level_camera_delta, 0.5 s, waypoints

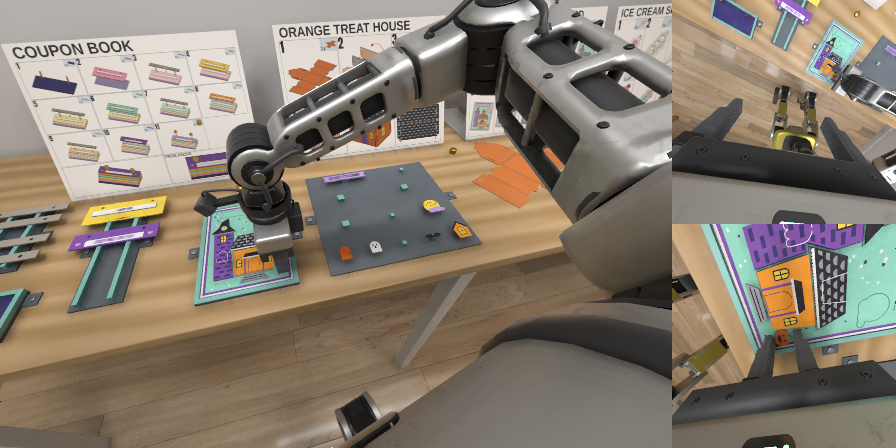R -96 390 268, 0 100 0, -25 0 97, 26. L -306 -48 127, 0 100 0, 89 0 46, 110. Base. Head -27 48. Camera 406, 0 75 67, 100 0 0

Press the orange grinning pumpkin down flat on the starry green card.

R500492500500500500501 L500500500 B500500500
